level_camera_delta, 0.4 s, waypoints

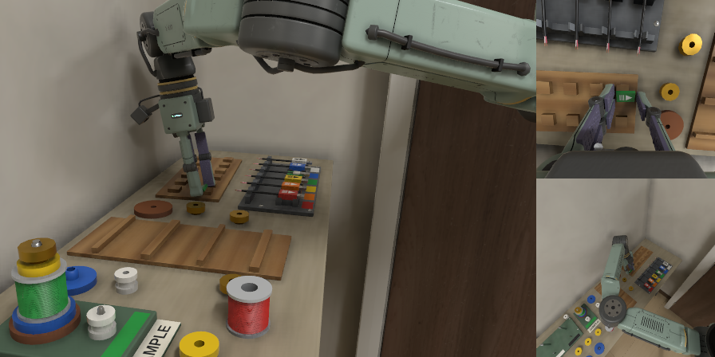R -109 247 740, 20 98 -3, -6 -2 -100, 35. Base. Camera 276, 1 30 95, 100 -4 0

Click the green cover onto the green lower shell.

R500500500500500500487 B500500500
